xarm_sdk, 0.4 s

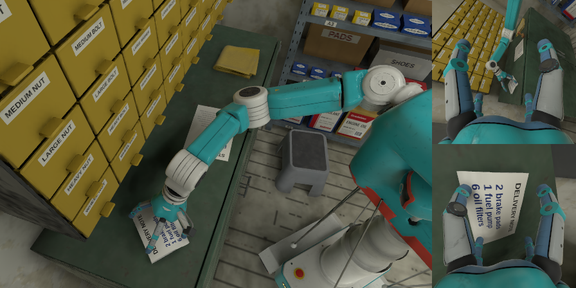R 653 -286 833, 43 4 -90, 70 -64 30, 126, tips 0 -71 123, 71 0 123, 0 70 123, -71 0 123. L 446 106 1044, -20 -98 -7, -92 21 -32, 126, tips 0 73 123, 73 0 123, 0 -73 123, -73 0 123. Camera 666 -7 1545, -30 -50 -81, -89 45 4
right.set_servo_cartesian([652.9, -286.2, 833.2, 161.5, -17.6, 53.4])
right.set_gripper_position(850)
right.move_thumb(0.0, -70.8, 123.0)
right.move_index(70.9, 0.0, 123.3)
right.move_middle(0.0, 70.4, 123.3)
right.move_ring(-71.0, 0.0, 122.8)
left.set_servo_cartesian([445.6, 106.1, 1043.9, -102.0, -70.7, 179.7])
left.set_gripper_position(850)
left.move_thumb(0.0, 72.7, 123.1)
left.move_index(72.8, 0.0, 123.1)
left.move_middle(0.0, -72.8, 123.1)
left.move_ring(-72.8, 0.0, 123.1)

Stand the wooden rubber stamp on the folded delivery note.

right.set_servo_cartesian([651.5, -286.3, 839.6, 161.3, -17.7, 53.4])
right.move_thumb(0.0, -66.9, 123.0)
right.move_index(67.4, 0.0, 123.2)
right.move_middle(0.0, 67.1, 123.2)
right.move_ring(-66.7, 0.0, 122.9)
left.set_servo_cartesian([446.1, 106.1, 1043.8, -102.1, -70.6, 179.7])
